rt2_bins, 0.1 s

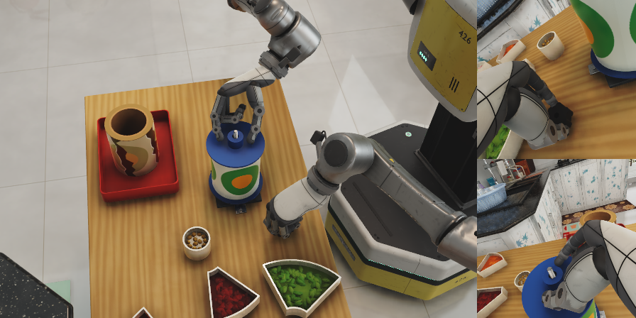R 664 19 880, 39 66 -64, 85 -52 -1, 28, tips 14 20 134, 16 81 135, 7 47 80, -11 44 70. L 621 171 727, 0 0 -100, -100 -3 0, 12, tips 15 -31 134, 17 -72 135, 7 -47 73, -11 -44 65. Base. Camera 982 701 1805, -26 -54 -80, -90 43 0

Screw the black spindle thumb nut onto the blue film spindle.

0 124 120 137 128 128 128 189 128 128 128 128 128 128 128 128 128 128 128 128 128 128 141 127 127 129 254 128 128 128 128 128 128 128 128 127 128 128 127 128 128 128
